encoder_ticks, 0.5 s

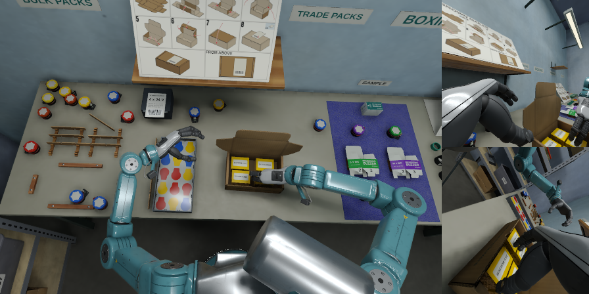R joints 78 44 -83 123 61 -49 -13, 447 -55 75, 34 2 -94, 3 100 4, 75, tips 15 1 124, 21 91 126, 5 92 125. L joints 26 40 -1 103 109 -58 -10, 509 204 194, -1 -87 -50, -82 29 -49, 66, tips 15 -6 125, 21 -87 126, 4 -88 125. Torso joints 249. Base. Camera 120 161 1095, 40 -4 -92, 1 -100 5
2936,2550,1107,3443,2743,1486,1896,75,15,1,124,21,91,126,5,92,125,2342,2503,2039,3218,3284,1384,1931,66,15,-6,125,21,-87,126,4,-88,125,249,0,0,2048

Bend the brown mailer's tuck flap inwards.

2981,2447,1162,3469,2750,1328,2189,77,15,1,124,21,92,126,4,92,126,2366,2322,2087,3100,3398,1354,1680,66,15,-6,125,21,-87,126,4,-88,125,249,0,0,2048
